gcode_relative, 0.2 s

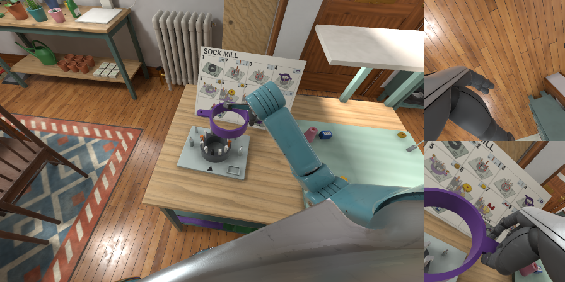R 464 -312 959, 8 0 -100, 71 -70 5, 6, tips 16 34 124, 24 70 125, 6 40 110. L -258 381 640, -95 20 -25, -27 -9 96, 96, tips 15 12 123, 21 -106 124, 4 -106 125. Base. Head -21 54. Camera 114 -26 1426, 55 -21 -81, -36 -93 0

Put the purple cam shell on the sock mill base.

T1 G91 G1 X-12.2 Y33.2 Z-2.4 A0.0 B0.0 C0.0 S0.0
